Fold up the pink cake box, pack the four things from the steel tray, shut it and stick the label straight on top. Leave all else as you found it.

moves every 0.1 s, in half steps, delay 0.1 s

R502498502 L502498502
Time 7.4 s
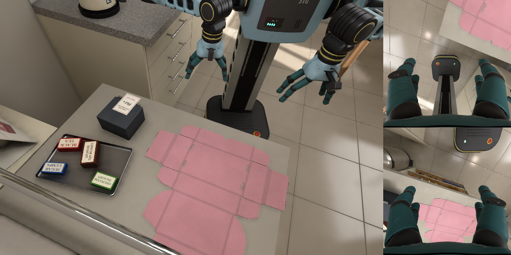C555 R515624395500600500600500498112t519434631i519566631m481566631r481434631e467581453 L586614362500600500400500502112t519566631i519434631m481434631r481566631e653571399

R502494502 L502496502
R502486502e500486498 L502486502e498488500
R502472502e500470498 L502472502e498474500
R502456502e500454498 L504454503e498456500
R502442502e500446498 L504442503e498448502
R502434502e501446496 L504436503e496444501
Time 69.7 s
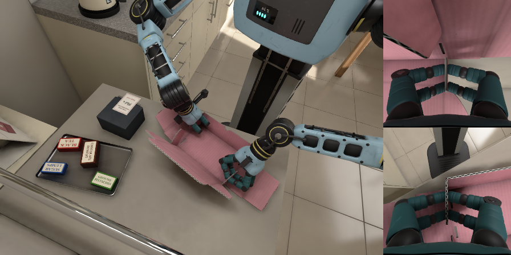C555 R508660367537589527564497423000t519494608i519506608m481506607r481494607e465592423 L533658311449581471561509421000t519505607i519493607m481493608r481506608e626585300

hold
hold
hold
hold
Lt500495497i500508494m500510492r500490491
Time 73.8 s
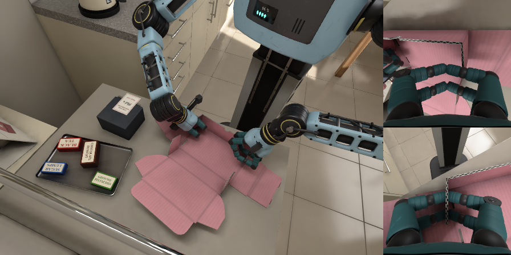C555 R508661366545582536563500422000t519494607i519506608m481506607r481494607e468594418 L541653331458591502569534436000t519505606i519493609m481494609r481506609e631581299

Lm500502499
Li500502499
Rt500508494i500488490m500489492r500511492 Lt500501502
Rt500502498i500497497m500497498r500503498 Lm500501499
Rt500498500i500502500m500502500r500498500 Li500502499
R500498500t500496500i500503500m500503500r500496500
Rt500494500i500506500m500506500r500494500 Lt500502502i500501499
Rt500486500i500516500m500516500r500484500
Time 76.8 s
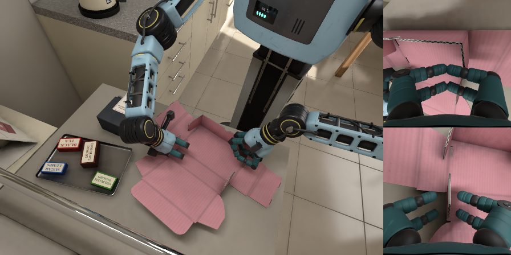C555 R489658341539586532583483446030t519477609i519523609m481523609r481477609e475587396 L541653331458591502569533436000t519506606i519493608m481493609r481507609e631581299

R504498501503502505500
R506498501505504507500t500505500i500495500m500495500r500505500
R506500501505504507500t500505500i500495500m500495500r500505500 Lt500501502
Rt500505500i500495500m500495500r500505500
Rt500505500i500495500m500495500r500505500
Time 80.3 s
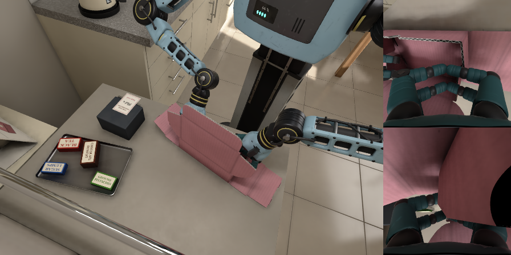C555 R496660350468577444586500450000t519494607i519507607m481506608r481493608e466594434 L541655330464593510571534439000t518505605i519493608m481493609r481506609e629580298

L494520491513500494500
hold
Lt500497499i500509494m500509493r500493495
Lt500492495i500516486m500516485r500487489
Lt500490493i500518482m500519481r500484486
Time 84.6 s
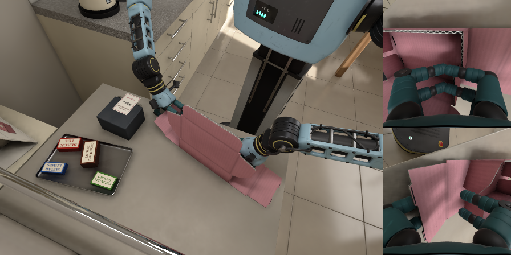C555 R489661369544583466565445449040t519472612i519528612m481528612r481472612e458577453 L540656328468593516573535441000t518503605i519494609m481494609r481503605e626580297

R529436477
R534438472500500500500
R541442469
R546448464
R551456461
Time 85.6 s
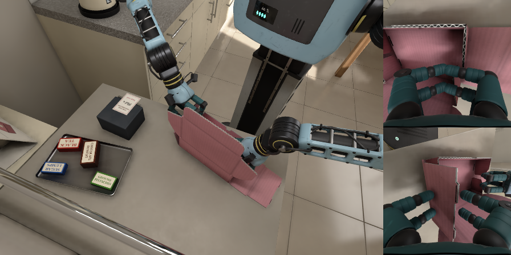C555 R504642357544583466565444449040t519472612i519528612m481528612r481472613e456575446 L540656328468593516572535441000t518503605i519494609m481494609r481503605e626580297

R439534551
R432534556
R434500554
R437458551
R442418546
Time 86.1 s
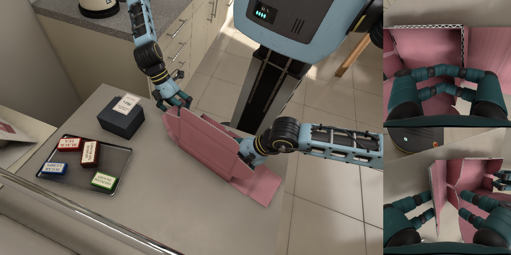C555 R491646367544583465565444449040t519472612i519528612m481528612r481472613e457572455 L540656328468593516572535441000t518503605i519494609m481494609r481503605e626580297

R449406543
R466428528
hold
R497488504
hold
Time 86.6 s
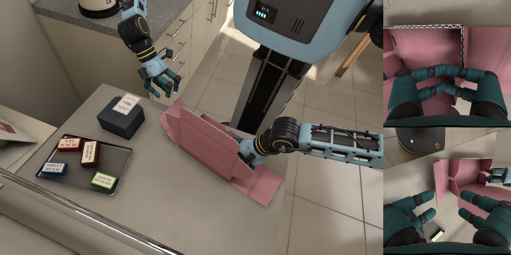C555 R483632374544583465565444449040t519472612i519528612m481528612r481472613e459563465 L540656328468593516572535441000t518503605i519494609m481494609r481503605e626580297

hold
R488530510495500493500
R476562520490500488500
R464588528487500483500
R464594530487500483500
R476598520490500488500
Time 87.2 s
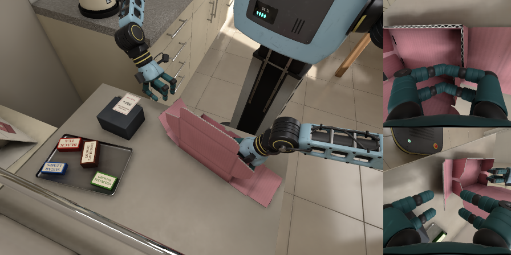C555 R479640376549579462562438451040t519472612i519528612m481528612r481472613e460564466 L540656328468593516572535441000t518503605i519494609m481494609r481503605e626580297

R497598505e496540469
R523580484
R548554465498500502500
R565520450498500500500
R577494442496502497500
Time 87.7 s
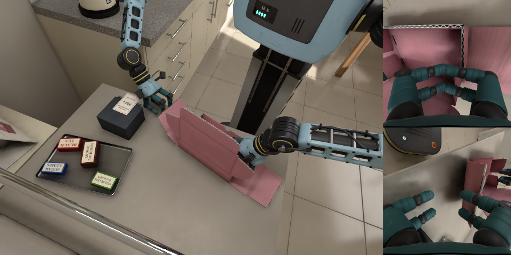C555 R479658376554574459558432455040t519472612i519528612m481528612r481472613e459573460 L539656328468593516572535441000t518503605i519494609m481494609r481503605e626580297

R580476436496502497500
R580470436497500495500
R577472440e492512458
R572476445e491510453
R565484452505500507500
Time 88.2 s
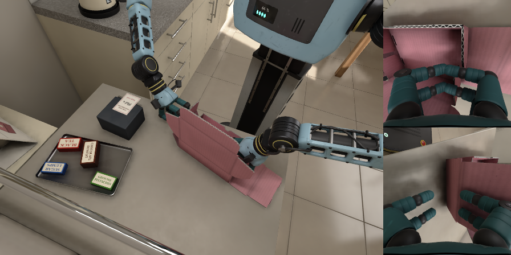C555 R495655363556571457556430456040t519472612i519528612m481528612r481472613e458577452 L540656328468593516572535441000t518503605i519494609m481494609r481503605e626580297

R555490458511500514500m500501501
R545496468519500526500
R533504476528500534500i500502502m500504502
R522510484532500543500i500501501
R510516490537500548500m500504502
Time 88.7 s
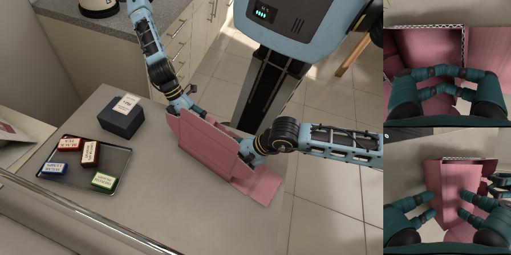C555 R506653356547580464563441450040t519472612i519528612m481526611r481472613e456577440 L539656328468593516572535441000t518503605i519494609m481494609r481503605e626580297

R504522493539500551500m500503502
R503528496539500551500
R501534496539500551500
R500536498537500550500
R500528498528500536500
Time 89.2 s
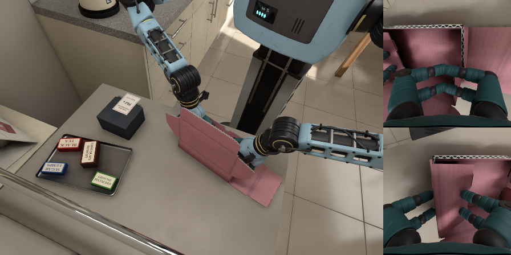C555 R507658355516598488577480440040t519472612i519528613m481529613r481472612e458579421 L540656328468593516572535441000t518503605i519494609m481494609r481503605e626580297

hold
Rm500501500
hold
Rm500500499
hold
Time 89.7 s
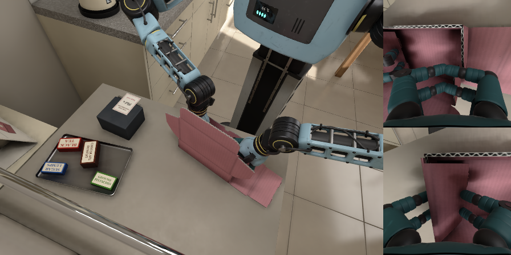C555 R507661355501600499579499439040t519472612i519528612m481529613r481472613e462580411 L540656328468593516572535441000t518503605i519494609m481494609r481503605e626580297

R500504502t500505498i500493497m500494498r500507497
R497506505t500512495i500483492m500483493r500517492
R492506509t500517490i500475485m500475486r500525485e495494503
R490506510t500516491r500524485
R490504510t500516489i500483488m500483486r500522483
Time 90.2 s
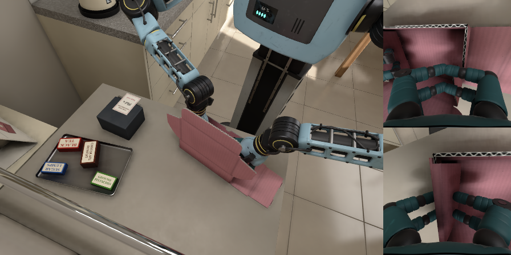C555 R506662356501600499579499438014t519483607i519513605m481514607r481483608e462580412 L540656328468593516572535441000t518503605i519494609m481494609r481503605e626580297

R487504512t500513492i500486491m500486490r500518486
R487504512502500502500
Rt500509493i500488493m500489492
R493502507t500506494i500491495m500491494r500512490
R495504505
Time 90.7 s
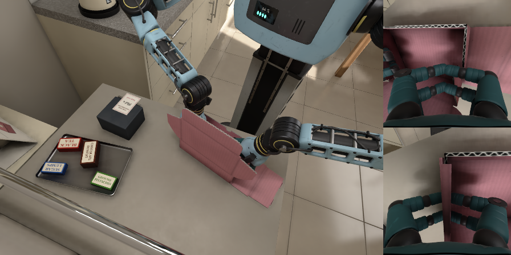C555 R504663357500600500579500438003t519489605i519509603m481509604r481490605e461580413 L540656328468593516572535441000t518503605i519494609m481494609r481502605e626580297

R495506505
R495508505m500491494
R495508505
hold
R495508505i500491495
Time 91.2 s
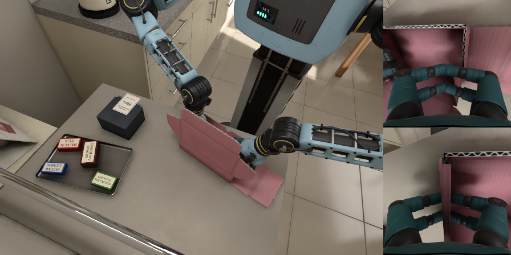C555 R504663357500600500579500438004t519489605i519509603m481509604r481490605e461580413 L540656328468593516572535441000t518503605i519494609m481494609r481502605e626580297

hold
Rr500512489
Ri500491496m500492495
L500504502t500492495i500518483m500518483r500486489
L500482502t500501500i500508492m500508492r500496497
Rt500506493 L502456500t500514505i500490501m500490501r500514505
L509434494t500523507i500479504m500479504r500525507
L523434484502500500500t500520506i500478504m500479504
L547458467502500498500t500513503
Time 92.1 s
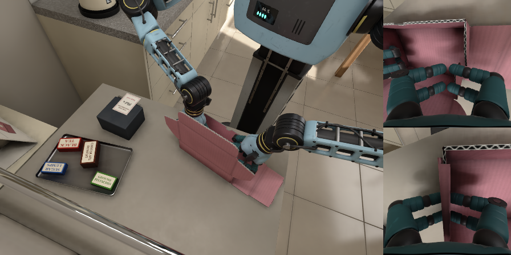C555 R504663357500600500579500438003t519489605i519509603m481510604r481490605e461580413 L540651328467593517572536441011t518515610i519487610m481487610r481512609e628578296

Rt500507493m500492496r500512489 L567482450505500497500
Ri500492497 L579502440505500497500i500497500
L584510437507502497500t500501500m500499500
L582514437507502497500
L577520440505502497500
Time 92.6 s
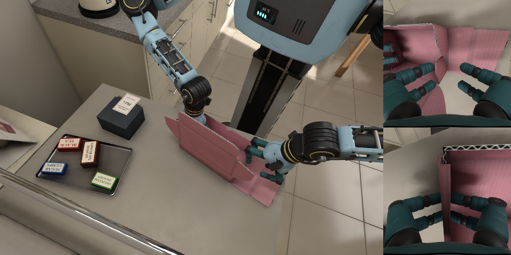C555 R504663357500600500579500438003t519490605i519509604m481510604r481490605e461580413 L554646318468593520573537442040t518528613i519472613m481472613r481527612e642568299

L567532448505500497500
L555546460503500496500
L535556476
L516562489
L505564497
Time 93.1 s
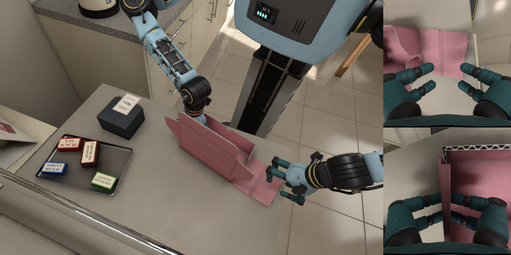C555 R504663357500600500579500438003t519490605i519509604m481510604r481490605e461580413 L568653307470593523573538443040t518528613i519472613m481472613r481528612e650564303

L500558500
L500538502
hold
Rt500507492m500492497r500512488 L500504502
hold
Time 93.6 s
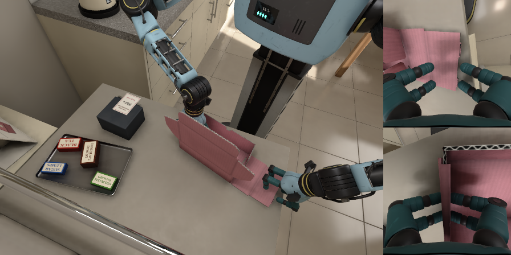C555 R504663357500600500579500438003t519490605i519509604m481510604r481490605e461580413 L569664307470593523573538443040t518528613i519472613m481472613r481528612e646568302

hold
Ri500492498
hold
L498498502
hold
Rt500507491 L496498501
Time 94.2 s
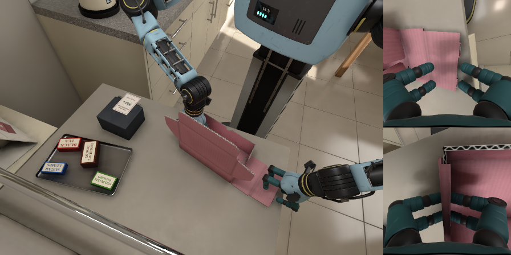C555 R504663357500600500579500438003t519490605i519509604m481510605r481490605e461580413 L568664307470593523573537443040t518528613i519472613m481472613r481528612e646568302

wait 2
Rr500512487
hold
L502506509
L505518515500498500500e495500497
L502520519
L497514516
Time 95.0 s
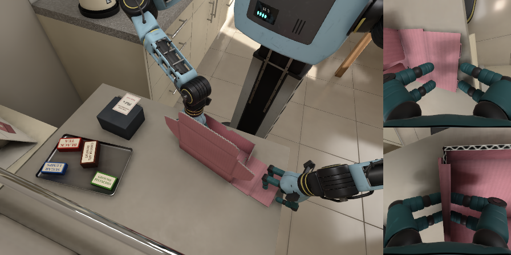C555 R504663357500600500579500438003t519490605i519509604m481510605r481490605e461580413 L569665307470593523573537443040t518528613i519472613m481472613r481528612e646569302

L489506514
L487504516
Rm500493497 L487504514t500502501r500502501
Lt500502501
Rt500508490i500493498 L492496509504500503500
